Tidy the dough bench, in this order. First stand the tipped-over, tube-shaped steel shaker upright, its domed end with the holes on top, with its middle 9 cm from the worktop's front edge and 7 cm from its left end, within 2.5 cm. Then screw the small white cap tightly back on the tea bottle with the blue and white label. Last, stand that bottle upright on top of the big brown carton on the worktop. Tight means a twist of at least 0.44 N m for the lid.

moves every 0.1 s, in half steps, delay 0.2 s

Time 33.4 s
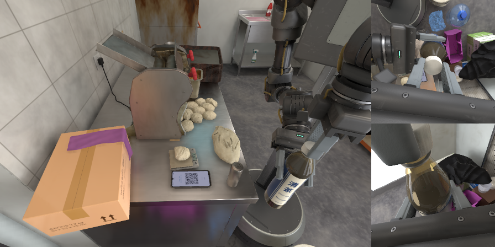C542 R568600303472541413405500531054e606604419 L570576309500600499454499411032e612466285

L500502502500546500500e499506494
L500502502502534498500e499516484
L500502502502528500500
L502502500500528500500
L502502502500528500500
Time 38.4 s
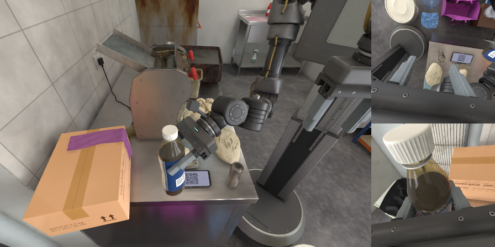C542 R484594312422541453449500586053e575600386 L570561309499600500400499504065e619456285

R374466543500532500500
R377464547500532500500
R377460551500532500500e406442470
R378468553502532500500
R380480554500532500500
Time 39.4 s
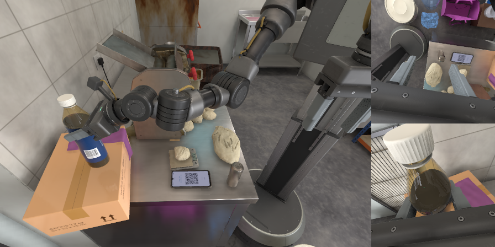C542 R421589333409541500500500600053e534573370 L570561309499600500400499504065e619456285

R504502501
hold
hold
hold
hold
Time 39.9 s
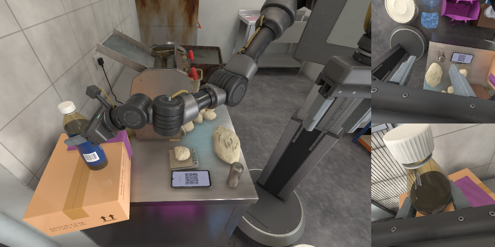C542 R421592334409541501501500600053e534573370 L570561309499600500400499504065e619456285

hold
L506498501
R502494502
R502494502
hold
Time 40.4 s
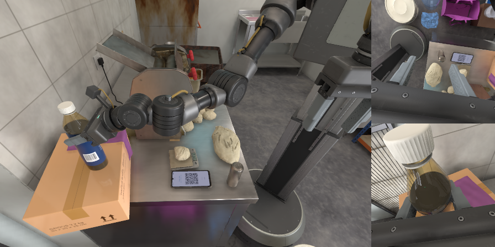C542 R420592334409541501501500600053e534573370 L570561309499600500400499504065e619456285

hold
hold
R504498499
R504502499
R504506501
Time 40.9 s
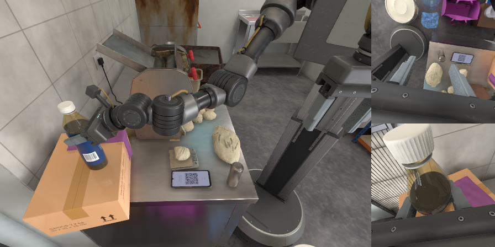C542 R420592334409541501501500600053e534573370 L570561309499600500400499504065e620456285

R502508502
R502506500
R502496502
hold
R500496500
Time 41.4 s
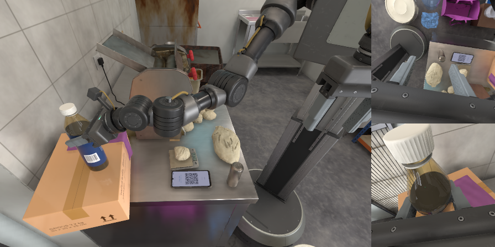C542 R421593334409541501501500600053e534574370 L571560309499600500400499504065e620456285

hold
hold
hold
R502498500500500500536
R500498500
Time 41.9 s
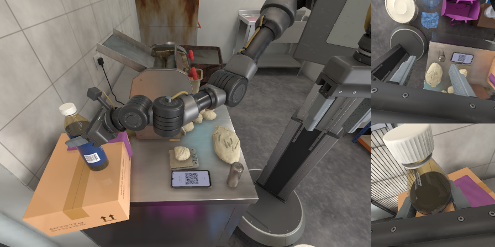C542 R421593334409541501501500600053e534574370 L570561309499600500400499504065e620456285

hold
hold
hold
hold
R502500500500500500506
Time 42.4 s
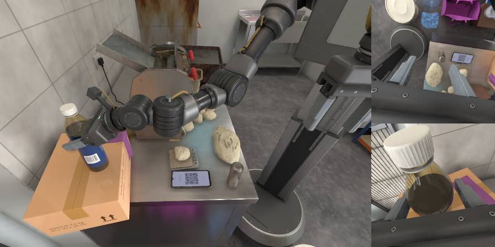C542 R421593334409541501501500600088e534573370 L571560309499600500400499504065e620456285

R510496500
R522490500
R545480499
R565472499
R577464499
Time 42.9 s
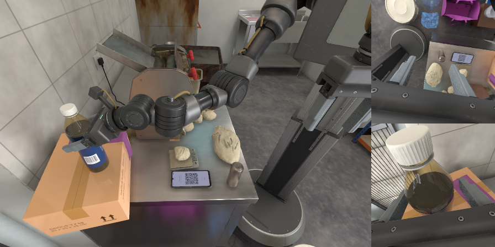C542 R423592334409541501501500600095e536575370 L571561309499600500400499504065e620456285

R581464498
R569470499
R553476498
R529486500
hold
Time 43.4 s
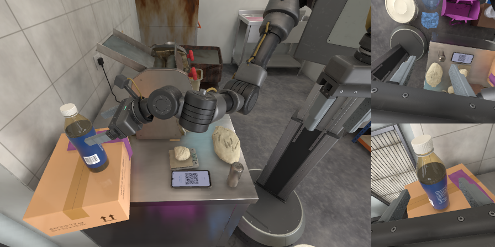C542 R442584334409541501501500600095e548582370 L571560309499600500400499504065e620456285

hold
R500500500
hold
hold
hold
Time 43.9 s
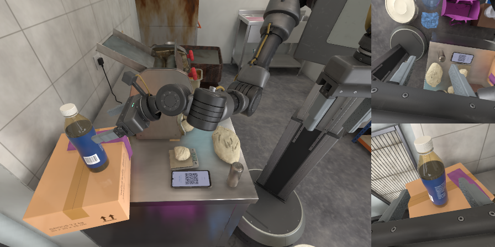C542 R445583334409541501501500600095e549583369 L571561309499600500400499504065e620456285

hold
R498500500
hold
hold
hold
hold
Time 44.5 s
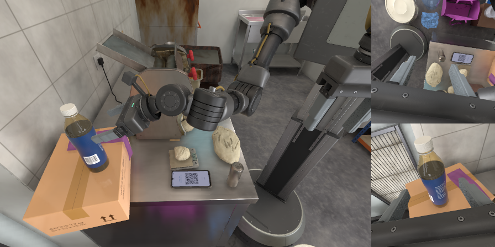C542 R444583333409541501501500600095e549582369 L571560309499600500400499504065e620456285

hold
hold
hold
hold
hold
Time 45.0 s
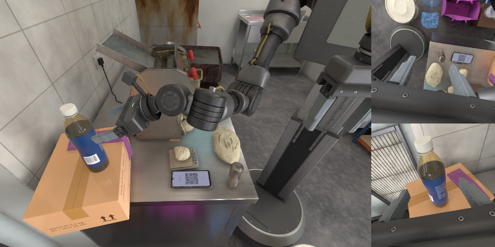C542 R444583333409541501501500600095e549582369 L571560309499600500400499504065e620456285

hold
hold
hold
hold
hold
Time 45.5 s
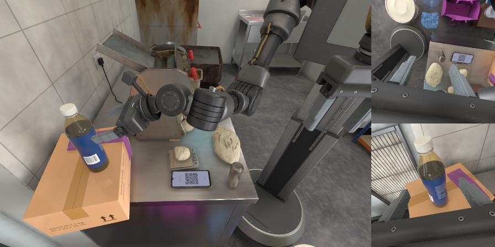C542 R444583333409541501501500600095e549582369 L571560309499600500400499504065e620456285

done
